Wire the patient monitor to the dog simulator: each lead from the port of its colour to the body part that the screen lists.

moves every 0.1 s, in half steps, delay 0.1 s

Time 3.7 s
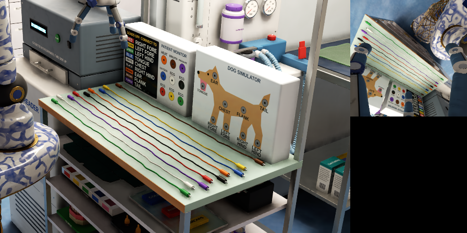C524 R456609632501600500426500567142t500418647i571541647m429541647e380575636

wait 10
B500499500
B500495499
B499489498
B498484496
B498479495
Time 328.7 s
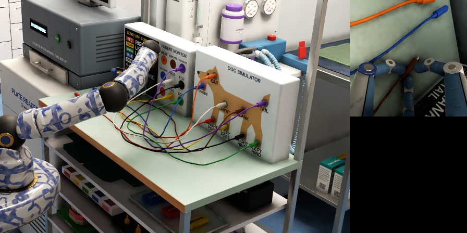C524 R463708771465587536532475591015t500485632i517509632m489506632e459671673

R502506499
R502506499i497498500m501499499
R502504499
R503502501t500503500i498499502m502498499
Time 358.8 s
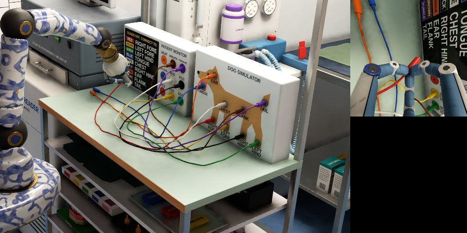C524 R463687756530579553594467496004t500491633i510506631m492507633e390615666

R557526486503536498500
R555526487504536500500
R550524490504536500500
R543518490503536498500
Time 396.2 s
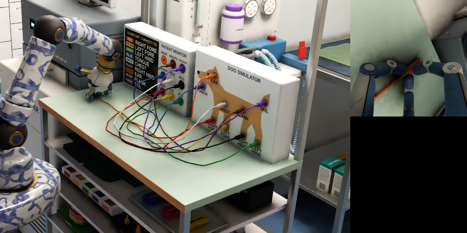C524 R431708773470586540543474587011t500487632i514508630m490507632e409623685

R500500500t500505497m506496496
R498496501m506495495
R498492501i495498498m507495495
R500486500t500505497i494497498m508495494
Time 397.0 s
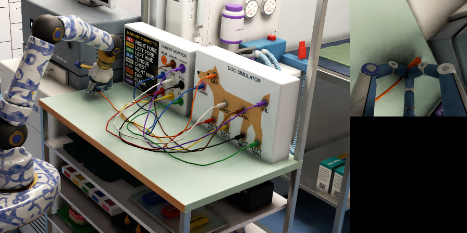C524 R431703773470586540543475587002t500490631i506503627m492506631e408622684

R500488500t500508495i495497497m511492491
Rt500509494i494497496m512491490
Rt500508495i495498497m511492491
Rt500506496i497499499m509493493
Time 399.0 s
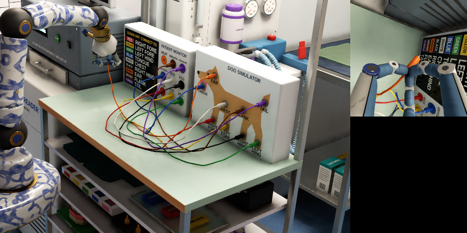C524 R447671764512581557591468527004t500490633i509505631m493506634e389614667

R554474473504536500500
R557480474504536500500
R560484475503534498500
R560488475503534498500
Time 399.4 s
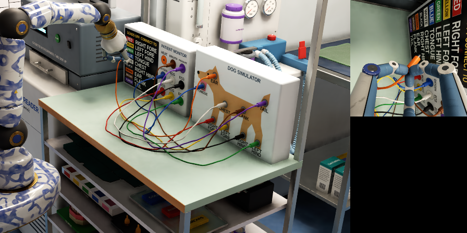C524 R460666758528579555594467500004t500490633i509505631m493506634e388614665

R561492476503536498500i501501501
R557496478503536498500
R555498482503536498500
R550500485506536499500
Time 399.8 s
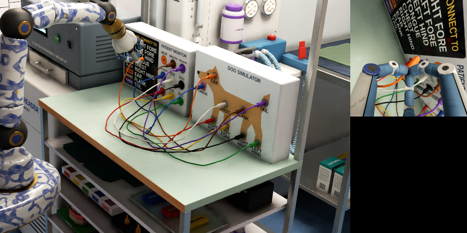C524 R474664753542577547591467474004t500490633i509505631m493506634e390614666

R543502490506534499500
R535502492503530498500
R529502494502524499500
R523504495502516499500
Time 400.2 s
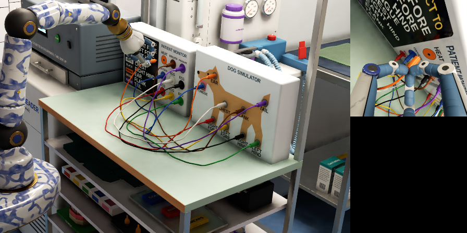C524 R483665750553576538581468452004t500490633i509505631m493506634e392615669

R517502497
R509500499499502498500
hold
R498500501500500500500
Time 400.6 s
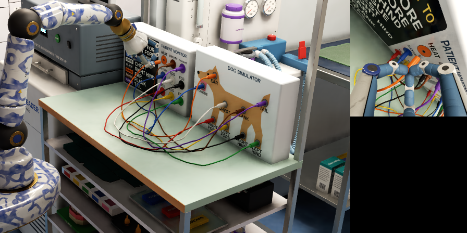C524 R486665750555575535578467447004t500490633i509505631m493506634e394616670

hold
hold
R501496502
R504494502
R506494506
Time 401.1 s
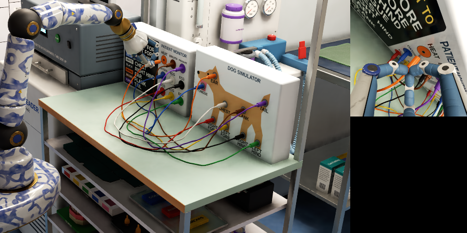C524 R486664750555575536578467447004t500490633i509505631m493506634e394616671

R506496506
R506498506
R508498505
R508500505
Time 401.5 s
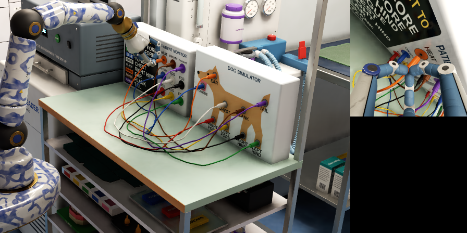C524 R488664751555575536578467447004t500490633i509505631m493506634e396616672

R505500504
R506498501
R506500501
R504502502
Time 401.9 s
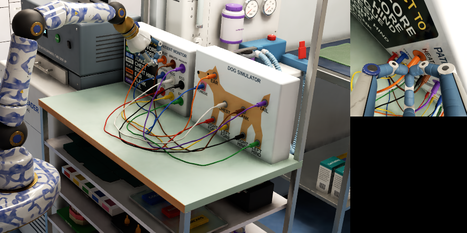C524 R489664752555575536578467447004t500490633i509505631m492506634e397616673

R503504505
R504500507
R503496505
R504498502
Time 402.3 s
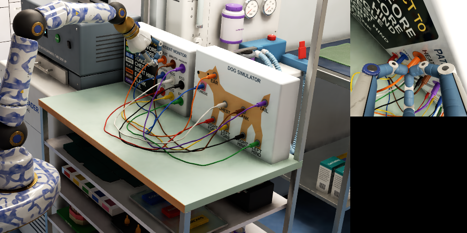C524 R489664753555575536578467447004t500490633i508505631m492506634e397617673

R506500501
hold
hold
R501500502t500502499
R500500500t500501499m501498498
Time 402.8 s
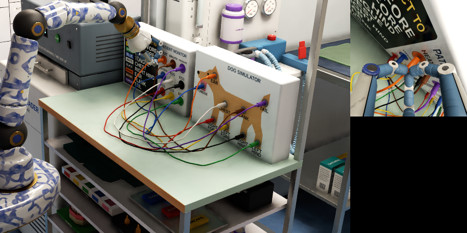C524 R489664753555575536578467447004t500490633i508505631m492506634e397617673

R500502500503498498500t500499499i502501502m499500499
R499502498506496494500t500498499m497501499
R499502498509496487500t500498499i503502502
R499504498511494484500
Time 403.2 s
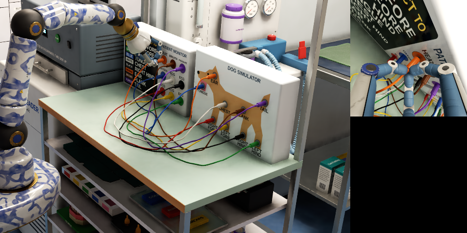C524 R489664753557572539578466448007t500488633i509505632m490506633e396616672

R499504498513492483500
R499504498513492483500
R500504500510494486500
R500504500506496491500
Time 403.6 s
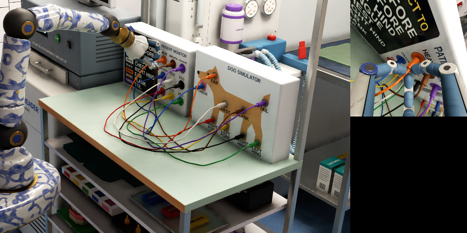C524 R489664753564560548576461449010t500487632i511507633m489507633e392615668

hold
hold
hold
Rt500505500i495497499m505497499
hold
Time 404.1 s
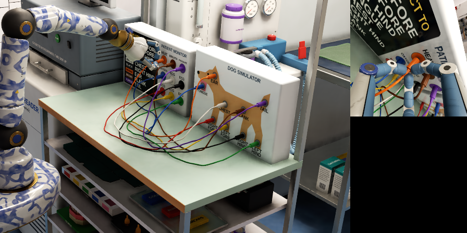C524 R489665753565558550576460449010t500487632i511507633m489507633e391615667

Rt500505500i495497500m505497500
Rt500503498i497498498m504498497
Rt500507495i491495494m509494493
Rt500511492i486492489m514492488
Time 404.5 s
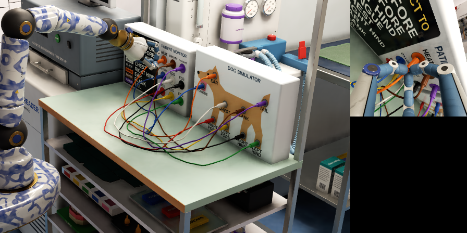C524 R489665753565558550576460449005t500490634i509505634m491505634e391615667

R500500500t500512491i486492488m516491487
Ri490494491
Rt500509494i494496495m511493491
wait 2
R503498501
R507496503
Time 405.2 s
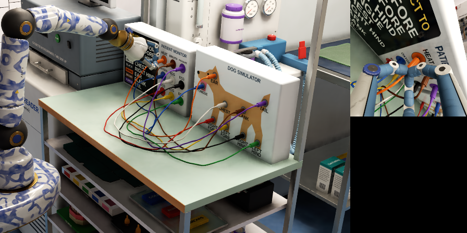C524 R489665753564558550576460449001t500491633i504503631m491506634e391615667

R508496505i493496494m512492490
R508498505t500510493i492495493m513491489
R510500505t500511492i491494492m515491488
R511500507i490494491m515490487
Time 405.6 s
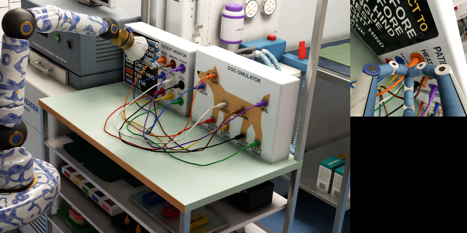C524 R490664753564558550576460449001t500491633i504503630m491506634e391615667

R510500508
R510502508i490494492
hold
R510502508502500499500
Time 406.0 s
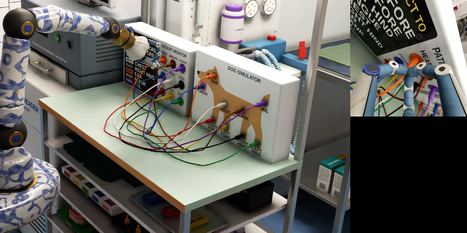C524 R490664753564558550576460449001t500490633i504503630m491506633e392615668

hold
hold
R506502506t500510494i493496495m513493491
R504502502t500508495i495497497m511494493
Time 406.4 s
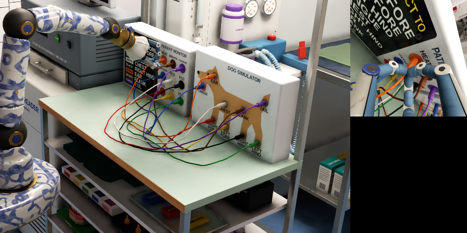C524 R490664753565558550576460449001t500490633i504503630m491505633e392615668

R500502500t500507496i497498498m509495494
R496500498t500506497i498499499m508495495
R496500498t500505497m507496495
Rt500504497i499499499m505496496
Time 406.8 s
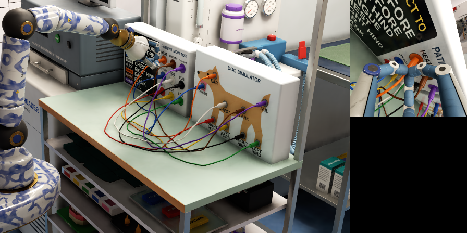C524 R490664753565557550576460449001t500491634i505503631m492506634e391615667

Ri499499499
hold
Ri499499500
Rt500500498i502501500m501498497
Rt500494499i507504501m496501498
Rt500491500i511506502m492503499
Rt500491500m492503500
Ri506503501
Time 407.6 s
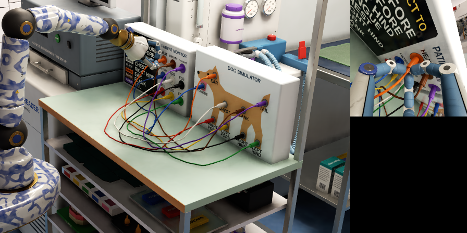C524 R490664753565557550576460449014t500484633i512507632m487508632e391615667

hold
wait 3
R499500498
R490496492
R482488486
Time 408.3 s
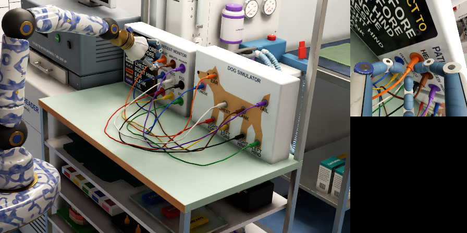C524 R490664753565557550576460449022t500481633i516509633m484509633e391615667

R468482475
R455478467498500501500t500498500i502501500m498501500
R445472457498500504500t500493500i507504500m493504500
R436468450495500508500t500487501i512507500m489507500
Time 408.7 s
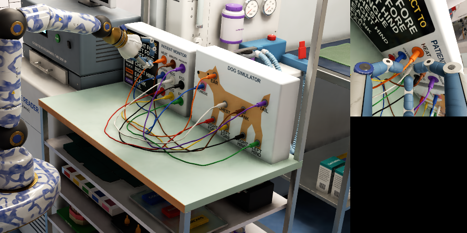C524 R483661747565557550576460449023t500480633i516509633m483510633e384614661

R430468445492500510500t500486505i515509507m485509507
R429470443490500511500t500484512i516509513m484509513
R430472445490500511500m489506511
R431476446491500513500i506503506
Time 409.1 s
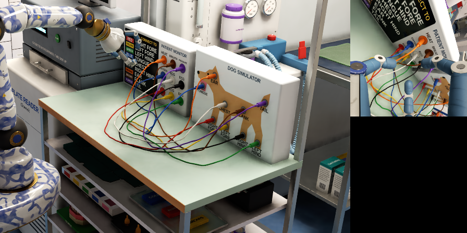C524 R467654736561563548578462451056t500465638i532518639m468518639e371615649

R438480454491500513500
R450484461490500511500
R464490473492500510500
R477494482t500498500
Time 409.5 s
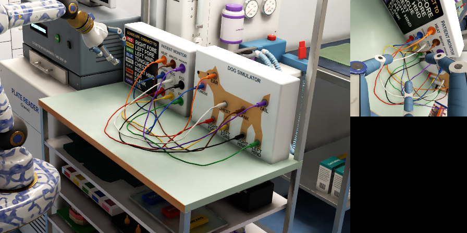C524 R454650725556570544581465453069t500459645i537521645m463521645e362617641

R487496491498500504500
R495498496
hold
hold
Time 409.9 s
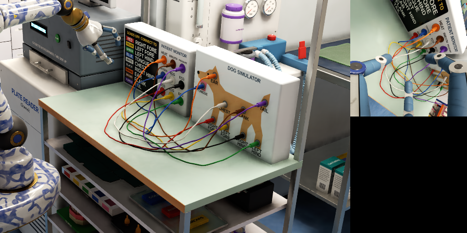C524 R450649722554573542582466454070t500457645i538521645m463521645e361618639

hold
hold
hold
hold
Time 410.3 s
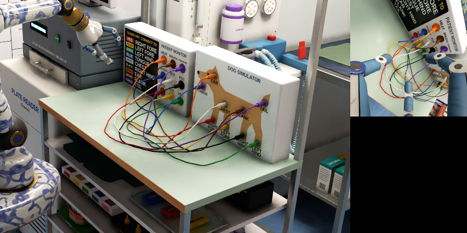C524 R450649722554573542582467454070t500457645i538521645m463521645e361618639

hold
hold
hold
hold
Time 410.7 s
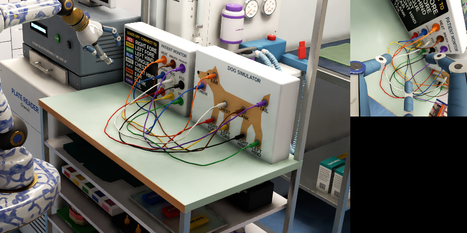C524 R450649722554573542582467454070t500457645i538521645m463521645e361618639

done
